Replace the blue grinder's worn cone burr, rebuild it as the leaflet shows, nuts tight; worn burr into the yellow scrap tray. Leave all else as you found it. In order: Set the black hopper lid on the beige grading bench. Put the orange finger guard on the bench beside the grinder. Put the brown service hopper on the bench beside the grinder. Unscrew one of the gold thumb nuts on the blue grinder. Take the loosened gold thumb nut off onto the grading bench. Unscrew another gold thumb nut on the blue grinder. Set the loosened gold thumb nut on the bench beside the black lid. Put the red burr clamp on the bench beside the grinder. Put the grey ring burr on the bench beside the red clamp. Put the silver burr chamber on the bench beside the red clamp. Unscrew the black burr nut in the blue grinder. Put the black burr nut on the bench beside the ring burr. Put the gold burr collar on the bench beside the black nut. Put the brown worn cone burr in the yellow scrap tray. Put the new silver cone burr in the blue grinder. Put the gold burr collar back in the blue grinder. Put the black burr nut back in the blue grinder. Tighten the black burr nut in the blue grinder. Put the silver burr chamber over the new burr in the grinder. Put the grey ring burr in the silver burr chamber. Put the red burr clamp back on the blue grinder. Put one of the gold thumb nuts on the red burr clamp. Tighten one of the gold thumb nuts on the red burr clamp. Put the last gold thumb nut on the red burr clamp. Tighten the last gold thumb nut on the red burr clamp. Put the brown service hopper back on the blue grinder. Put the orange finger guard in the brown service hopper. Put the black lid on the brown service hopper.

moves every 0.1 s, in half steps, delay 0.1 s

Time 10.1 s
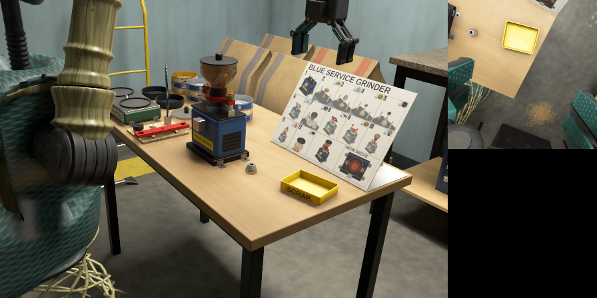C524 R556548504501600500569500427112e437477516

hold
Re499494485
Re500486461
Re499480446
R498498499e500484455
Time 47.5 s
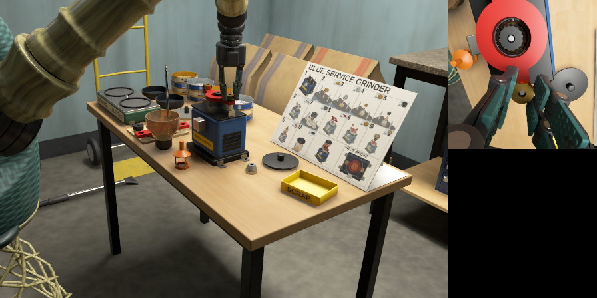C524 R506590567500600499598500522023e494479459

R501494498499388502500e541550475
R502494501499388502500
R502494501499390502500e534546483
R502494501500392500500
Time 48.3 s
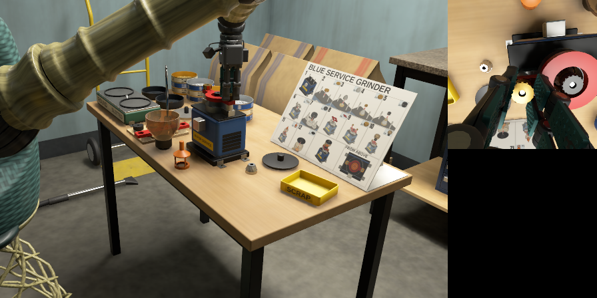C524 R505590566500600499470501595023e508499451

R502494501502394501500e519534490
R502494501502394501500
R502494501500396500500e516532491
R502494501500408500500
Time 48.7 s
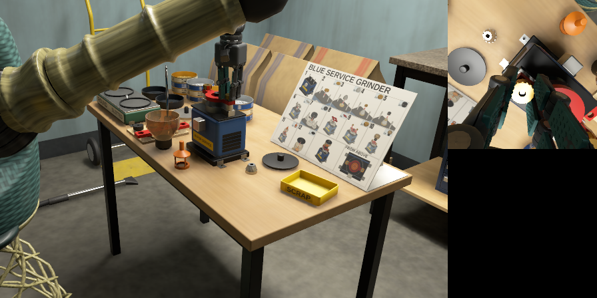C524 R505590566500600499410500544023e513506449

R501494503502426501500
R501494503502458501500
R502494501500492500511
R502494501500528500500e497494501
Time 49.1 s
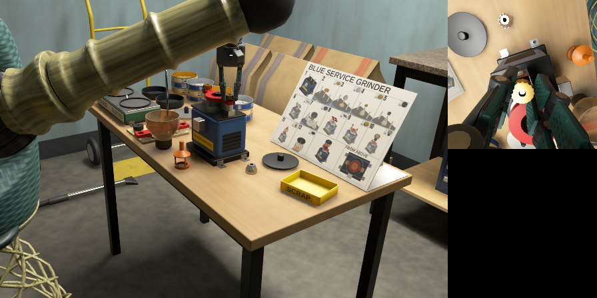C524 R505590566500600500400500501023e515511448

R499498502500560500500
R497502501500584500500e490478505
R497500501500600500500
R497500501500606500500e485470507
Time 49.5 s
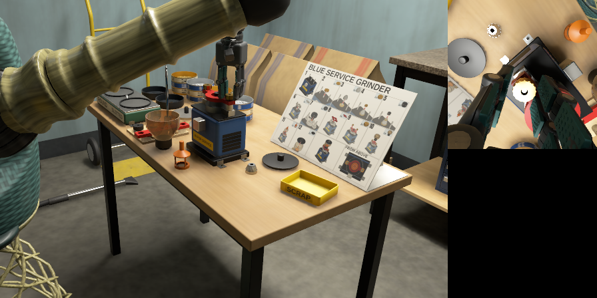C524 R506589566500600500413500549034e513508449

R497498501501606498500
R497500501501606498500e481466506
R498498499500608500500
R498500499500608500500
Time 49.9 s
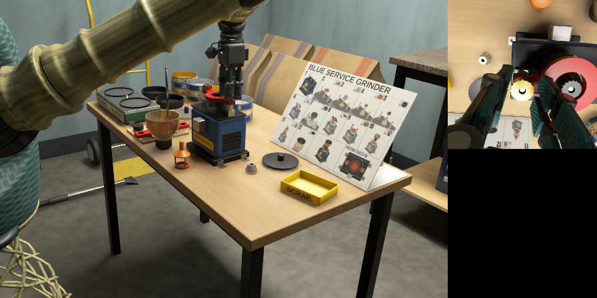C524 R506589566500600500475500597034e509500451

R500498500500606500500e477462511
R498498499500608500500
R500500500500610500500e472460513
R498500499500612500500
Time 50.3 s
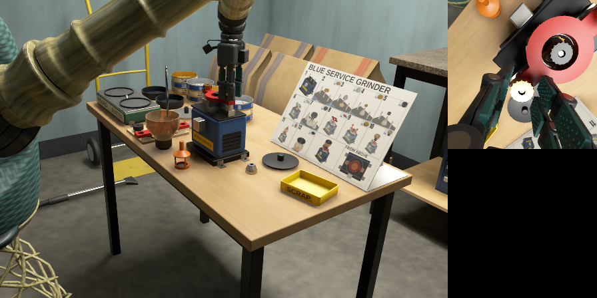C524 R506589566500600500553501585034e504492453

R497500501500612500500e463456518
R499498502501612498500
R500498500499614497500e456452526
R498498499498618499500
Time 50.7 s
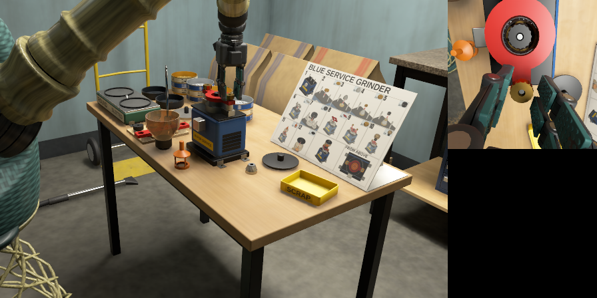C524 R506589566500600500599500516034e496482457

R498500499500618500500
R500498500500616500500e442450536
R500498500500618500500
R499500502500618500500e434454544
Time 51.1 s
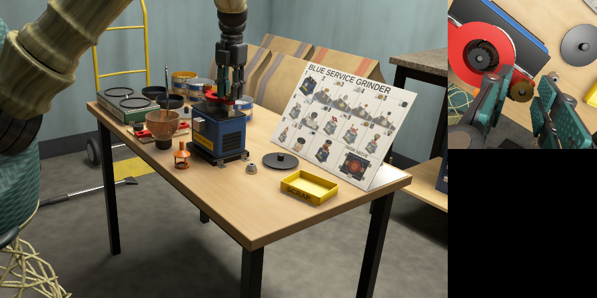C524 R506589566499600500574501433034e484471465

R497500501498616499500
R498500499498616499500e427460552
R498498499501618498500
R500500500501618498500e422470558
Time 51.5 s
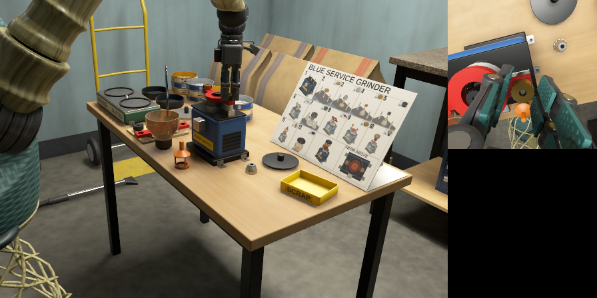C524 R506589566499600500495500400034e469462475

R499500502498616499500
R500500500498616499500e422484565
R500498500500618500500
R498498499500618500500
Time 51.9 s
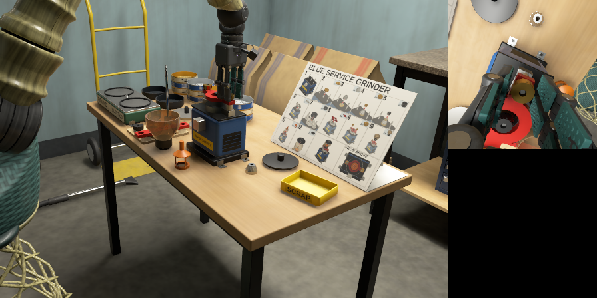C524 R506589566500600500419500441034e452456489

R498500499498616499500e421502569
R499502502499614497500
R500500500499598497500
R498500499500576500500e452510544
